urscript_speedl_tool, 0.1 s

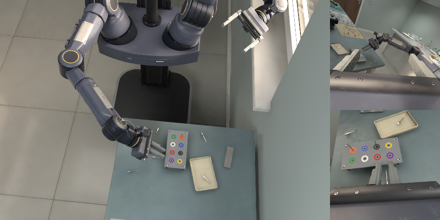R 13 1346 619, 74 67 -10, -14 1 -99, 14. L 279 1078 962, -74 7 -67, -63 -41 66, 110. Camera 1396, 2 86 51, 100 -2 0

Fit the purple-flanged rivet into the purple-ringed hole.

speedl(in_tool([0.000, -0.001, -0.006, 0.00, 0.00, 0.00]), a=5) # right
rq_move(222) # right
speedl(in_tool([0.000, 0.000, 0.000, 0.00, 0.00, 0.00]), a=5) # left
rq_move(0) # left
